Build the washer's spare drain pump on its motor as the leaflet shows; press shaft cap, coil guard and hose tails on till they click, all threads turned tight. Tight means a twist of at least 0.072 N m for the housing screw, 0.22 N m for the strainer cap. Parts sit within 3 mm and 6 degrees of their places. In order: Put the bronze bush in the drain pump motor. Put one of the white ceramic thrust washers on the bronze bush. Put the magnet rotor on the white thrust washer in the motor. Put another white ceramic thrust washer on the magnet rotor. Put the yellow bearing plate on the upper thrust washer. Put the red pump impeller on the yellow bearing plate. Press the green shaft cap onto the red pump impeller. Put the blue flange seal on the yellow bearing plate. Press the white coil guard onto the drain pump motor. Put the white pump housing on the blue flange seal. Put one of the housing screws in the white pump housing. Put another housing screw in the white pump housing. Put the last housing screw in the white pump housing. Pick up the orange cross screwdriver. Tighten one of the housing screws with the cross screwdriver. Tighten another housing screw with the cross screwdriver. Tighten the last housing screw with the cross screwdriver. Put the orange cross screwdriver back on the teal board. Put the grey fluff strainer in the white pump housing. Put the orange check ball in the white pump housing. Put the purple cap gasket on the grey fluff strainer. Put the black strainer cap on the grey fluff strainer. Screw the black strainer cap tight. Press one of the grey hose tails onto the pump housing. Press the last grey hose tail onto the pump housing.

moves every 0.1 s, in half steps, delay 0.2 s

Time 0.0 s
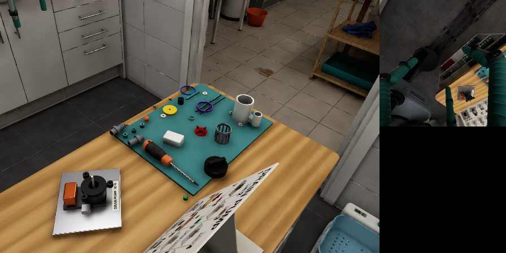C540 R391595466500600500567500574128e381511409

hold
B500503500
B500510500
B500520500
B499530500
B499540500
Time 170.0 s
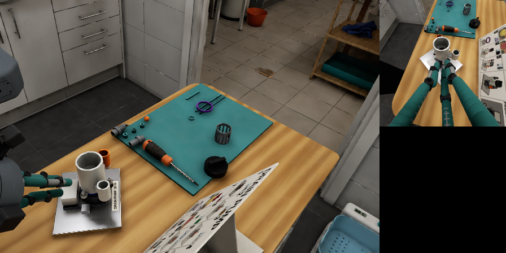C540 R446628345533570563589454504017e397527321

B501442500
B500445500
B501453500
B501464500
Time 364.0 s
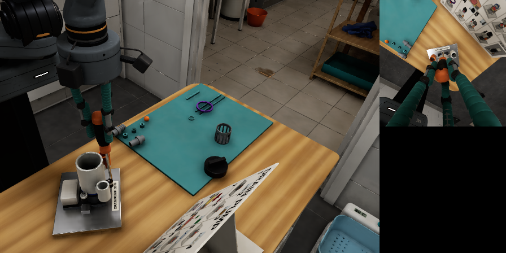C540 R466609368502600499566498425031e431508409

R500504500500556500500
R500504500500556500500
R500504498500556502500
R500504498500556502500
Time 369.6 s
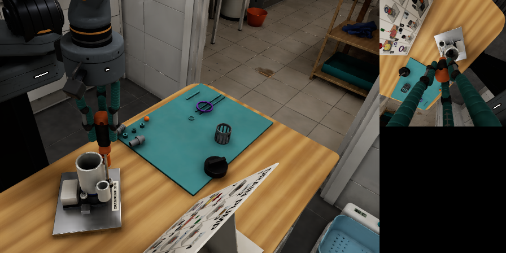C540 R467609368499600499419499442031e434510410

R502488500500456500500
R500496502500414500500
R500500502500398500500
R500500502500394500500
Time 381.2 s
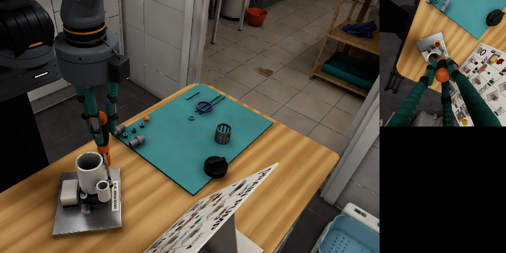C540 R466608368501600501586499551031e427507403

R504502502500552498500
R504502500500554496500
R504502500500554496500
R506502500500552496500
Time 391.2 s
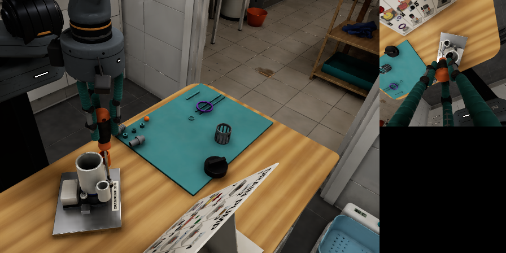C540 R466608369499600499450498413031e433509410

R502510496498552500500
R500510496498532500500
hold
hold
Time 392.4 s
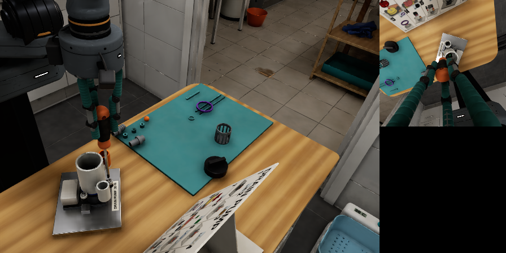C540 R466606369500600498473498404031e431508411

R498498500500394500500
R500502498500402500500
R500510498500438500500
R498514500
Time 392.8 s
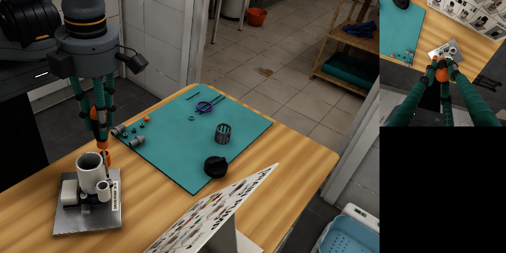C540 R465606369501600498551498414031e429507410

R498510502
R500506500500500500500
hold
hold
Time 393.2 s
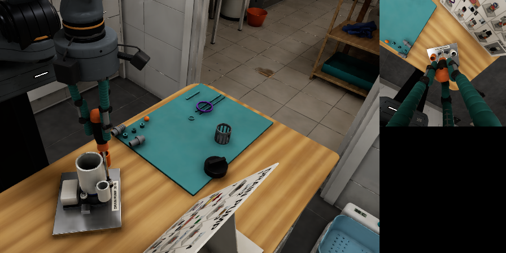C540 R465608369502600498565497424031e429507409

R500506500502524500500
R500506502500548500500
R502506502500556500500
R502508502500554500500
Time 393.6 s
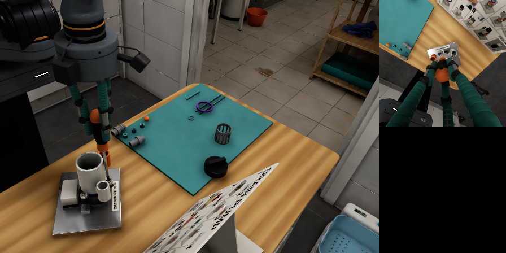C540 R465608368502600499556498417031e429507409

R502508500502554500500
R502506500502556500500
R502506500500558500500
R502506502500556500500
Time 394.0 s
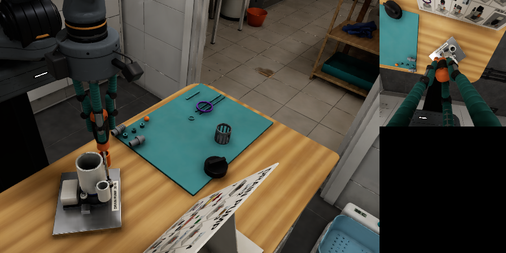C540 R466608369501600498519498402031e430507410

R502508500500554500500
R502508500500556500500
R502508500500556500500
R502508498500556500500
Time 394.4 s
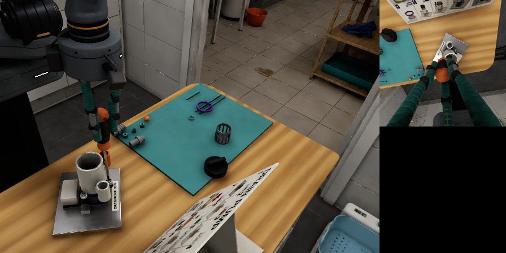C540 R466608369500600498478498403031e431508410

R502508498500556500500
R502508498500556500500
R502508498500556500500
R502508498500552500500
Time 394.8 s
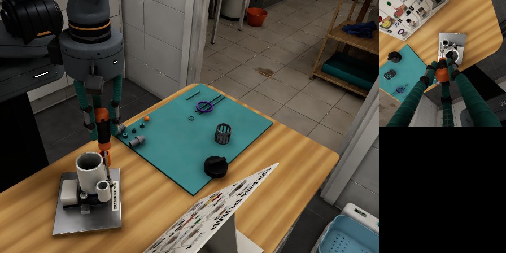C540 R466608369499600499440499420031e432508410

R502508498500532500500
R502508500498512500500
R500508500
hold
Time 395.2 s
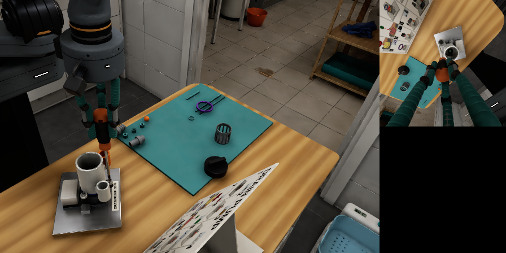C540 R466608369499600500419499441031e433509410

R500506498500500500500
R500506498500494500500
R500502500500490500500
R500494500
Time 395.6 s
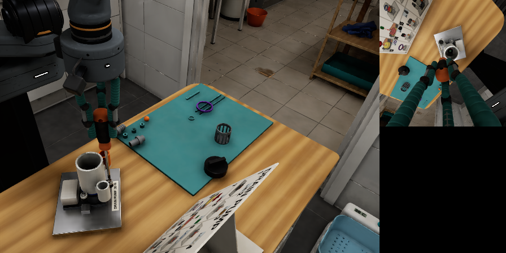C540 R466608369499600499420499440031e433509410

R500488500
R500488500
hold
hold
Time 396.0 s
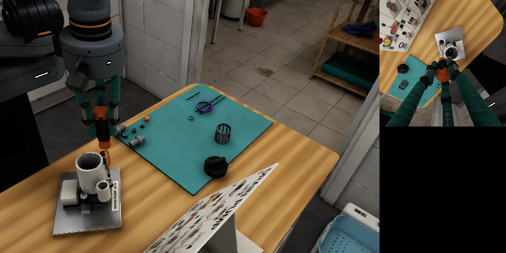C540 R466606369499600499422498437031e432509411

hold
R500480500
R500458500498498500500
R500438500
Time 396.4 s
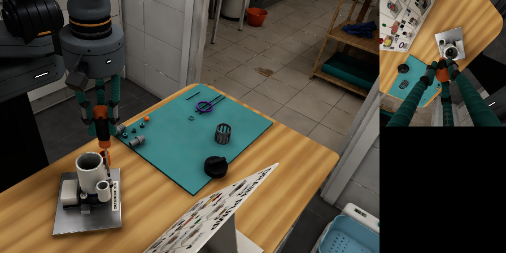C540 R466605369499600499422498437031e432508411

R498428500
R500432500502496500500
R500446500502488502500
R500470500502468502500
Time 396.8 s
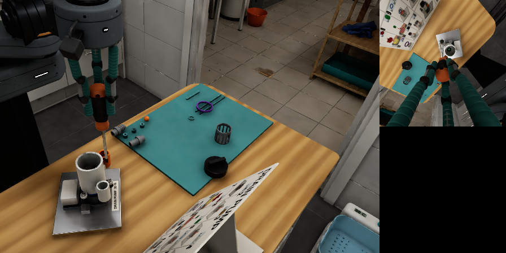C540 R466591369499600498423498437031e429507414

R502490500502444500500
R500498498502424500500
R500498498502412500500
R500498500500408500500
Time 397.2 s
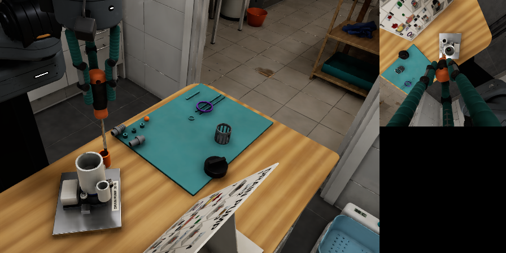C540 R466585369499600499447498415031e427507413

R500498500500408500500
R502498500502406500500
R502500498502406500500e500500492
R502502496502408500500
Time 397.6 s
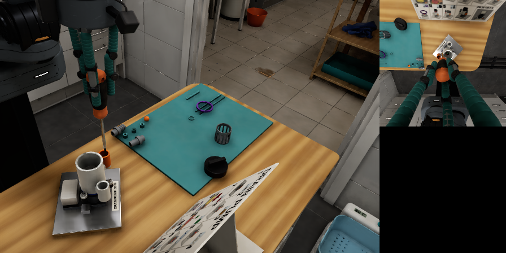C540 R466585369499600499514499401031e426506412

R502500500502406498500
R500500500502406498500
R500500498502406498500
R502502498502406498500
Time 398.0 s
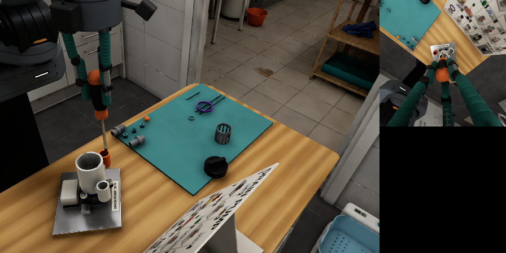C540 R467585369500600500576500435031e425506410

R502502500500406498500
R500502500500408498500
R500502500500406498500
R500502498502406500500
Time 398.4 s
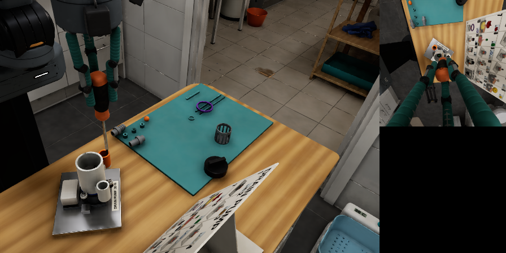C540 R467586368501600501600499502031e423506407

R500502498502408500500
R500502500500410498500
R500500500500414496500
R500500502500428498500
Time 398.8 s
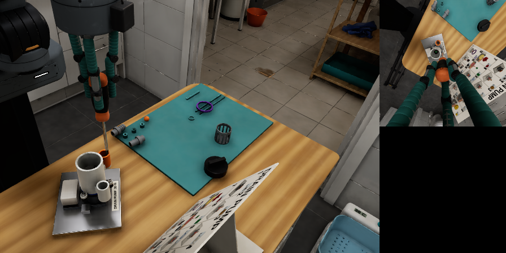C540 R467586368500600502574499567031e422506403

R500508500500446500500
R500528500500470500500
R500550500
R500560500
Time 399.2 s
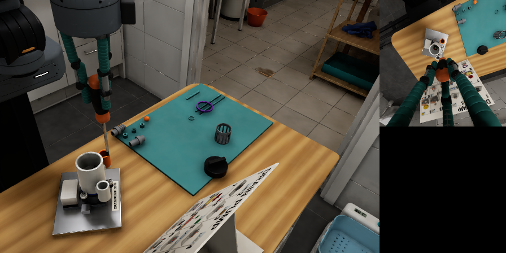C540 R467588368500600502534498594031e420506401

R500558500
R500546500
R500532500
R500516500
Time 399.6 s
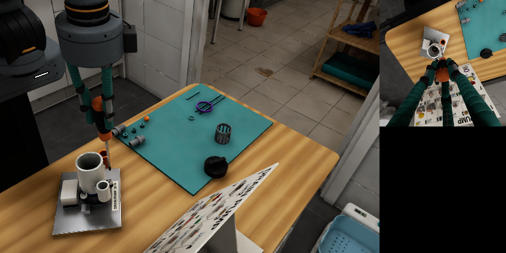C540 R467601368500600502533498594031e422506399

R500506500
hold
hold
hold
R498500500500498500500
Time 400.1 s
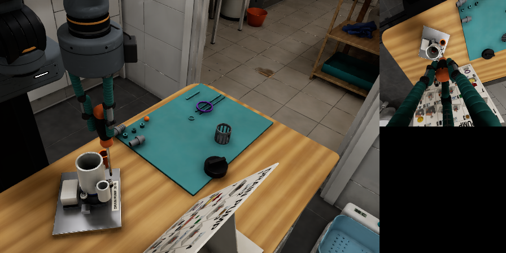C540 R467604368501600502533498594031e424506399

hold
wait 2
R500500500502500500500
R498504500504500500500
R496508500506500500500
